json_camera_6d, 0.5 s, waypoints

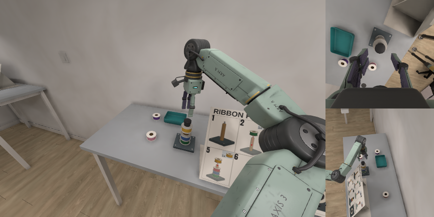R 120 4 519, -1 87 50, 6 50 -87, 60. Base. Camera 484, 0 -87 -50
{"arm": {"position": [0.120, 0.004, 0.519], "rotation": [0.998, -0.026, 0.058, 0.064, 0.497, -0.866], "gripper": 0.060}, "base": [0.000, 0.000, 0.000]}

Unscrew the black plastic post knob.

{"arm": {"position": [0.122, 0.021, 0.528], "rotation": [0.998, -0.027, 0.057, 0.063, 0.498, -0.865], "gripper": 0.054}, "base": [0.000, 0.000, 0.000]}
